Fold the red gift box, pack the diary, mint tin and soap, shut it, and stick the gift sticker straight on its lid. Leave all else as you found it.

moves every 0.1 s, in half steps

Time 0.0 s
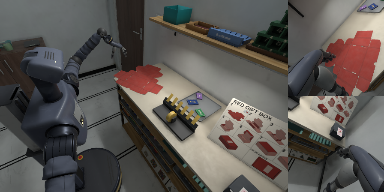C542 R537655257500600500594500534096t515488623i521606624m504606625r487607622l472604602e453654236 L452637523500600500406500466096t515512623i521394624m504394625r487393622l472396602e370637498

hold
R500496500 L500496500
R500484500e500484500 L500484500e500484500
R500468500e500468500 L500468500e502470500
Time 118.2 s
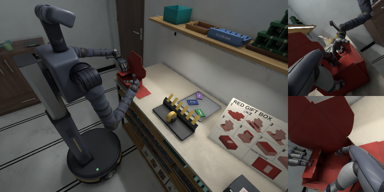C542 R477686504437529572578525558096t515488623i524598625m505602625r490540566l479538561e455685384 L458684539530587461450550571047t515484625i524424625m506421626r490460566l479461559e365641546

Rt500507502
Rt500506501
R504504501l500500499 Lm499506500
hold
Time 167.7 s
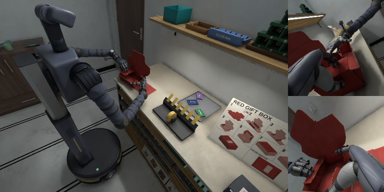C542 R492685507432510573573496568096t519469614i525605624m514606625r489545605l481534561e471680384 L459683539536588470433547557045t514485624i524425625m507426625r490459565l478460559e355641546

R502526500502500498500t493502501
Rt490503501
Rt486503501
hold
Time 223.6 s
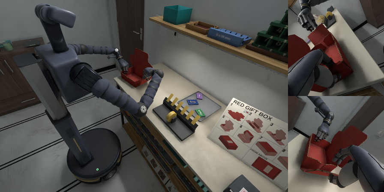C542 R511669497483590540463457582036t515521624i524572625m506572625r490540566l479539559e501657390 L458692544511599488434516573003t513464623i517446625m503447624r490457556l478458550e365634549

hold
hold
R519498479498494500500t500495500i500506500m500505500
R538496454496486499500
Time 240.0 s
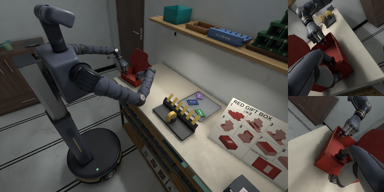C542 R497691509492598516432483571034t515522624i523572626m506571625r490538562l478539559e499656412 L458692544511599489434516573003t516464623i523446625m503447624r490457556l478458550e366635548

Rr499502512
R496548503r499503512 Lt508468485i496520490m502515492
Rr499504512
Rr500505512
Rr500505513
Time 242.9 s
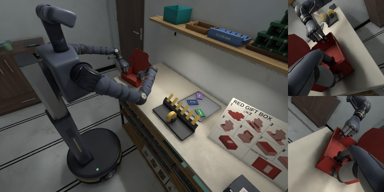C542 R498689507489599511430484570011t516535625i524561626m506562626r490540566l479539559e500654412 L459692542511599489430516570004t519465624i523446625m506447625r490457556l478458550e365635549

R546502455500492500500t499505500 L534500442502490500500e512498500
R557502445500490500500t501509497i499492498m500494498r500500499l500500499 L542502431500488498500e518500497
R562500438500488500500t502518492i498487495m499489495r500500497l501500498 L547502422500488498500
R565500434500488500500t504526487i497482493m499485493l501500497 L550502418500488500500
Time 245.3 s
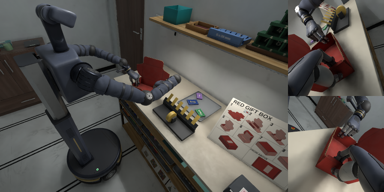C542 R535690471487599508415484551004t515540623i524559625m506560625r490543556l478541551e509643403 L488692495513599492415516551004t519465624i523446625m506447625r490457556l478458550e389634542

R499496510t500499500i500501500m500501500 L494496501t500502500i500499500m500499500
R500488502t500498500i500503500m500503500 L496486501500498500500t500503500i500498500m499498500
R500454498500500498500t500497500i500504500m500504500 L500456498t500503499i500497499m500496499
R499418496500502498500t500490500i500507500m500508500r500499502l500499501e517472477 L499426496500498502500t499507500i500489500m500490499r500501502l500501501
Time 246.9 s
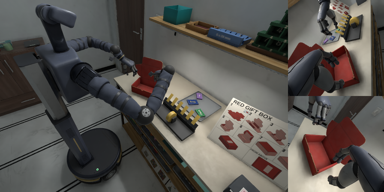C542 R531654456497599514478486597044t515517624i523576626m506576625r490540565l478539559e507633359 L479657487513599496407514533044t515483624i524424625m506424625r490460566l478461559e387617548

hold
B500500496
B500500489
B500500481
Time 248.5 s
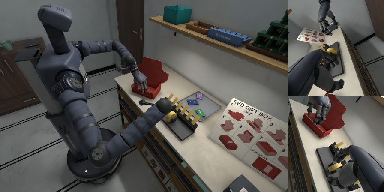C542 R532654384504599514525486596044t515517624i523576626m506576625r490540566l479539559e462632307 L500657436510599490432514572044t515483624i524424625m506424625r490460566l478461559e449617530

B500500416
B500500415
B500500414
B500500414
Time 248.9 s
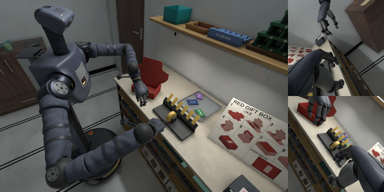C542 R516654344507599512551486585044t515517624i523576626m506576625r490540566l479539559e432632291 L500658403507599488455514588044t515483624i524424625m506424625r490460566l478461559e475617510

B500500415
B500500417
B500500420
B500500423
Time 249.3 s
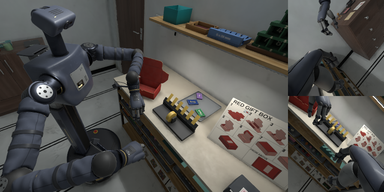C542 R493654315510599510570486570044t515517624i523576626m506576625r490540566l479539559e399632283 L493658375503599487478514596044t515483624i524424625m506424625r490460566l478461559e494617485

B499500426
B499500430
B500500435
L500500502 B501500441
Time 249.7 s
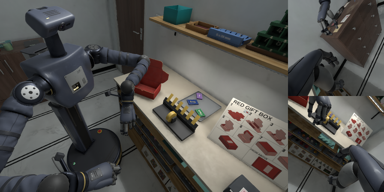C542 R469654294512599508583486554044t515517624i523576626m506576625r490540566l479539559e370632283 L481657354501599486498514599044t515483624i524424625m506424625r490460566l478461559e506617461

R502500502 B500500447
R504500501 B500500454
B500500460
L500498502 B500500467
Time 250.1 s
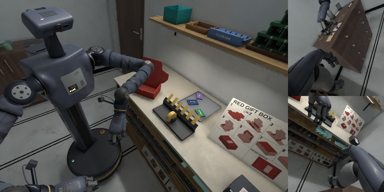C542 R451654284513599506590486542044t515517624i523576626m506576625r490540566l479539559e351632287 L471658341499599486512514598044t515483624i524424625m506424625r490460566l478461559e510617443

B500500474
R502500502 B500500481
L503500504 B500500489
B501500496
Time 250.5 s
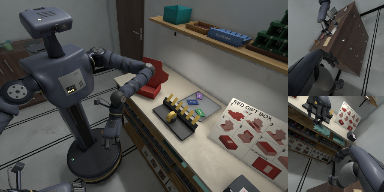C542 R442654280513599505592486536044t515517624i523576626m506576625r490540566l479539559e343633289 L466657336498599486518514597044t515483624i524424625m506424625r490460566l478461559e512617436

R502498502 B507500500
B518500500
R504502497 B529500500
B540500500
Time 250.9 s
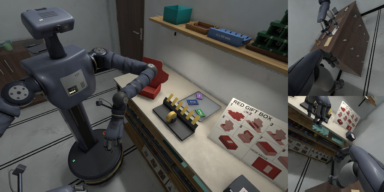C542 R447653277513599505592486536044t515517624i523576626m506576625r490540566l479539559e349633285 L471657332498599486519514597044t515483624i524424625m506424625r490460566l478461559e517617432

B549500500
B556500500
B562500499
B566500499
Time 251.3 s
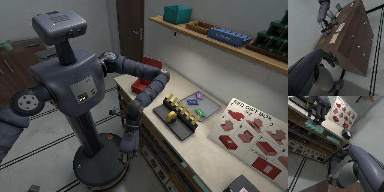C542 R466654262513599505592486536044t515517624i523576626m506576625r490540566l479539559e367633272 L490657318498599486519514597044t515483624i524424625m506424625r490460566l478461559e536617418

B568500499
B568500499
B566500499
B562500499
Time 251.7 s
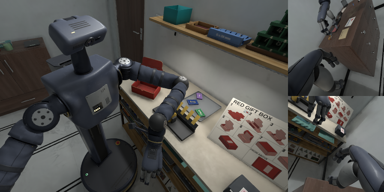C542 R489654245513599505593486535044t515517624i523576626m506576625r490540566l479539559e390633255 L513658300497599486519514597044t515483624i524424625m506424625r490460566l478461559e559617400

B555500499
B547500499
B538500499
B528500499
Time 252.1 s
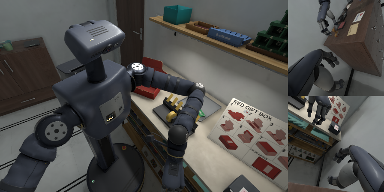C542 R506654232513599505593486535044t515517624i523576626m506576625r490540566l479539559e406633242 L530658288497599486519514597044t515483624i524424625m506424625r490460566l478461559e576617388

B517500500
hold
B501500504
B499500509
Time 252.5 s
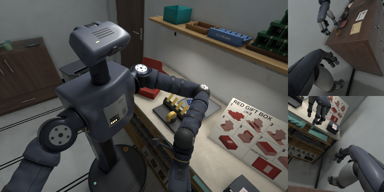C542 R509654229513599505593486535044t515517624i523576626m506576625r490540566l479539559e410633239 L533658285497599486519514597044t515483624i524424625m506424625r490460566l478461559e579617385

B500500517
B500500523
B500500529
R502500502 L502500502 B500500535
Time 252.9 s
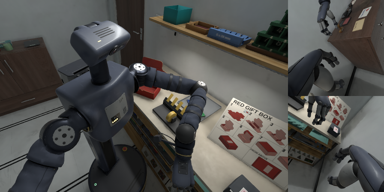C542 R518654233513599506590486541044t515517624i523576626m506576625r490540566l479539559e418633237 L538658291498599486513514598044t515483624i524424625m506424625r490460566l478461559e578617393

R501498504500498500500 B500500541
B500500546
B500500551
L500500502 B500500556
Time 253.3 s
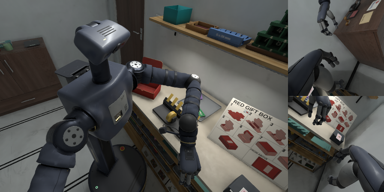C542 R533654242512599507584486552044t515517624i523576626m506576625r490540566l479539559e437633234 L547657301500599486502514599044t515483624i524424625m506424625r490460566l478461559e574617410

L500500502500498500500 B500500561
B500500565
B500500569
B500500573
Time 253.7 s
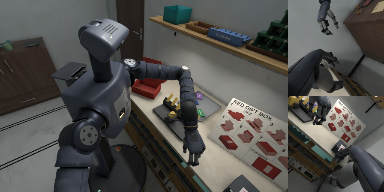C542 R558654262510599510572486568044t515517624i523576626m506576625r490540566l479539559e463633233 L559658323503599486480514597044t515483624i524424625m506424625r490460566l478461559e564617433

R502500502 B500500577
B500500580
B500500582
L498498502 B500500583
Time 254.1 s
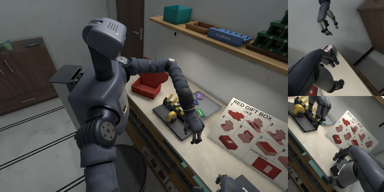C542 R580654290507599512554486583044t515517624i523576626m506576625r490540566l479539559e495633240 L567658349506599487458514590044t515483624i524424625m506424625r490460566l478461559e546617457

B500500585
B500500587
B501500587
L500500502 B501500587
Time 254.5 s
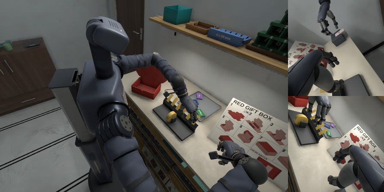C542 R596654325504599513531486594044t515517624i523576626m506576625r490540566l479539559e526633255 L568657379509599489437514576044t515483624i524424625m506424625r490460566l478461559e521617478

B500500587
B500500587
B500500586
B500500584
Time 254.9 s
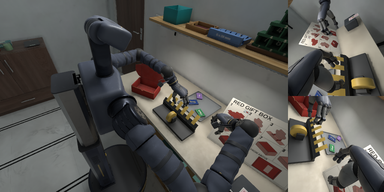C542 R603654363501599514506486599044t515517624i523576626m506576625r490540566l479539559e553633278 L563657408512599492419514557044t515483624i524424625m506424625r490460566l478461559e491617492

B500500582
B500500579
B500500576
B500500572
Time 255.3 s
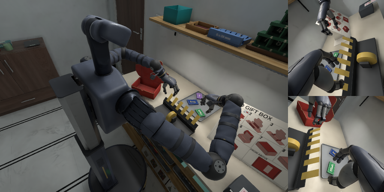C542 R601654395498599514485486598044t515517624i523576626m506576625r490540566l479539559e572633304 L552658430513599495409514539044t515483624i524424625m506424625r490460566l478461559e461617498

L500500498 B500500569
B500500565
R500500498 B500500560
B500500555
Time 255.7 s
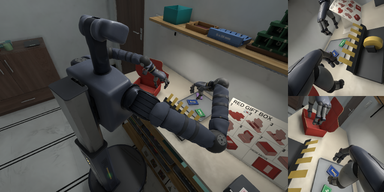C542 R592654427495599513464486592044t515517624i523576626m506576625r490540566l479539559e582633328 L536658451514599498403514518044t515483624i524424625m506424625r490460566l478461559e436617497

B500500550
R500498498 L500498498 B500500545
B500500539
B500500534
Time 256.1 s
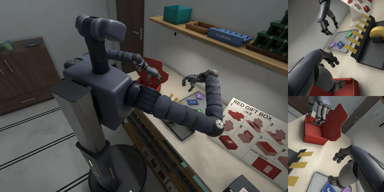C542 R583654445493599512452486587044t515517624i523576626m506576625r490540566l479539559e587633346 L524657462514599499401514505044t515483624i524424625m506424625r490460566l478461559e419617494

R502500498 B500500528
L502500500 B500500522
B500500515
R502500498 L502500498500502500500 B500500509
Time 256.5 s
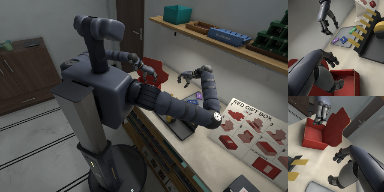C542 R577654454492599512446486583044t515517624i523576626m506576625r490540566l479539559e588633355 L518657466514599501401514498044t515483624i524424625m506424625r490460566l478461559e411617491

hold
hold
hold
R512508500498522500500t500494500i500506500m500506500 L467500521489488494500t500503500i500497500m500497500
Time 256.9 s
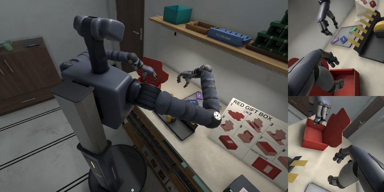C542 R577654455492599512446486583044t515517624i523576626m506576625r490540566l479539559e588633356 L518657466514599500401514498044t515483624i524424625m506424625r490460566l478461559e410617491

R524518498496546503500t500486500i500514500m500514500 L432500544476476485500
R526522498496556503500t500478500i500521500m500521500 L413500555469472482500
R524520498496556501500t500476498i500522499m500524500 L413498555469472482500
R528522498496556501500 L419500552471472484500
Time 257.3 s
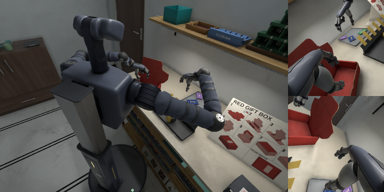C542 R583658454495599511479488597088t515496625i523599626m507598626r490540566l479539559e588630349 L502657476527595485406523476049t515485624i524421625m506421625r490460566l478461559e387622487

R530524500496556503500i500507498 L421502552471472484500e397500461
R530524500496556503500 L421502552469472484500
R528522500496556501500 L419500552469472484500
R526522500496556501500i500501500 L417502553469470484500
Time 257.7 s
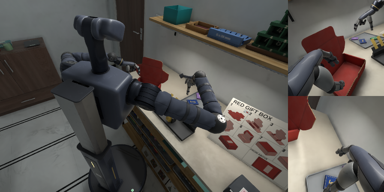C542 R590663454498600509521491597096t515488623i523605624m506606625r490540566l479539559e588629346 L486657487542586472416525452049t515486624i524421625m506421625r490460566l478461559e366622478

R527522502496556501500 L419502554471470484500
R529522502496556503500 L427500555471472484500
R530522500496556503500 L438498558471472484500
R530524500494556501500 L455494565469472482500
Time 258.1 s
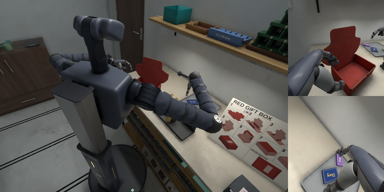C542 R595667454499600508554494584096t515488623i524606624m506606625r490540566l479539559e587634350 L472656497556575466429523433049t515486624i524421625m506421625r490460566l478461559e352620468

R530524500494556501500 L470490569469472482500
R531522502496556501500 L491486576471474484500
R530522500496556501500 L507482578474474486500
R528524500494556503500 L521480576476476487500e530502528
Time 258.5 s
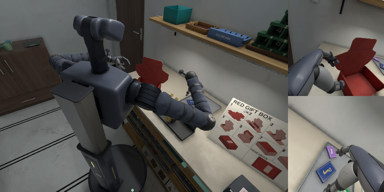C542 R602673454501600504586497551096t515488623i523606624m506606625r490540566l479539559e585642359 L469653514573558465449512415049t515486624i524421625m506421625r490460566l478461559e353622468

R530524500494556503500 L527478575478478487500
R530524500494556501500 L531478574478478487500
R526522500494550501500 L528482567480478489500
R514512500496532501500 L518488542489486494500
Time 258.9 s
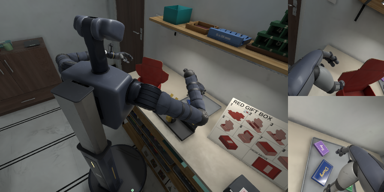C542 R608678454500600501599500513096t515488623i523606624m506606625r490540566l479539559e581647370 L475648530583545469464501407049t515486624i524421625m506421625r490460566l478461559e362623475

R506504499
L498498500
L498498498500500500500
hold
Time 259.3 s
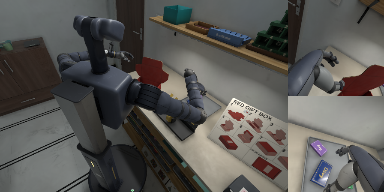C542 R609678453500600500600500508096t515488623i523606624m506606625r490540566l479539559e581647372 L476647532585544470466500406049t515486624i524421625m506421625r490460566l478461559e363623476

hold
hold
hold
hold
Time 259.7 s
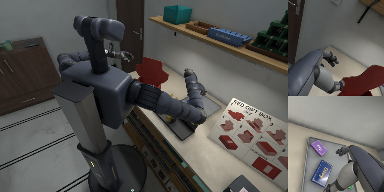C542 R609678453500600500600500508096t515488623i523606624m506606625r490540566l479539559e581647372 L476647532585544470466500406049t515486624i524421625m506421625r490460566l478461559e363623476

hold
hold
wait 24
R498532500
R498566502e491516491
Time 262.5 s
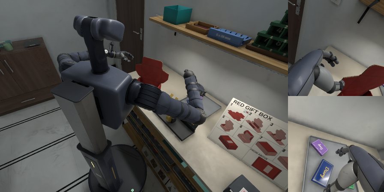C542 R609680453500600500600500508096t515488623i523606624m506606625r490540566l479539559e580648372 L476647532585544470466500406049t515486624i524421625m506421625r490460566l478461559e363623476

R498576502
R500564500
R498554500
R498544500
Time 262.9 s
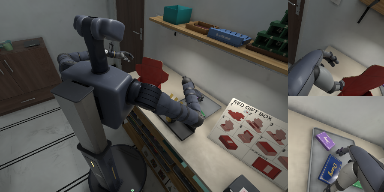C542 R609695454500600500600500508096t515488623i523606624m506606625r490540566l479539559e578652371 L476647532585544470466500406049t515486624i524421625m506421625r490460566l478461559e363623476

R500526500
hold
hold
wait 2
Rt500502501i500498501m500499500
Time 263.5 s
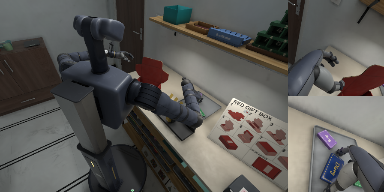C542 R609698454501600500600499508096t515488623i523606624m507606625r490540566l479539559e577653371 L476647532585544470466500406049t515486624i524421625m506421625r490460566l478461559e363623476

Rt500511502i500488501m500491500
Rt500514502i500489501m500488500
Rt500513501i500489500m500487501
Rt500499500i500500499m500494501
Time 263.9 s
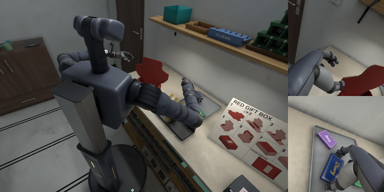C542 R609698454501600500600499508083t515499625i524596625m507597625r490540566l479539559e577653371 L476647532585544470466500406049t515486624i524421625m506421625r490460566l478461559e363623476

Rt500496500i500501500m500495500
Rt501509501i500496501
Rt501526500i499487501m500489499r500500498l501501498
Rt502540497i499480501m499483499r500500497
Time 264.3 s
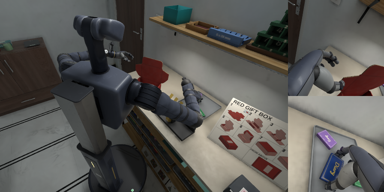C542 R609698454501600500600499508080t515499625i524595625m507595625r490540565l479539559e577653371 L476647532585544470466500406049t515486624i524421625m506421625r490460566l478461559e363623476

Rt501539496i499479500m499480498l501500497
R500486500t502539496i499478500m499479498r500500497l500500497
R500462500r500500497
R484436513502494500500l500500498
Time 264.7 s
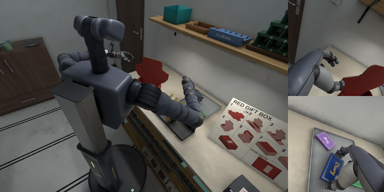C542 R609693454500600500600500509079t515501625i524594625m506594625r491540561l479540555e578652371 L476647532585544470466500406049t515486624i524421625m506421625r490460566l478461559e363623476

R458422530500484500500m500480498r500500497l500501498
R434420544500476500500e505482534
R420422548500470500500r499501497l500501498 L498500500
R407432538500464500500
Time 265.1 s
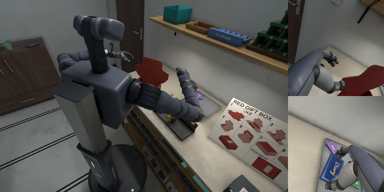C542 R594676463501600500596499527079t515501625i524594625m507594625r490541558l479541553e579649377 L476647532585544470466500406049t515486624i524421625m506421625r490460566l478461559e363623476

R394444524500460502500
R386458509500458502500r500501499l500501498
R381468499500456500500
R379476500498458500500e493504519
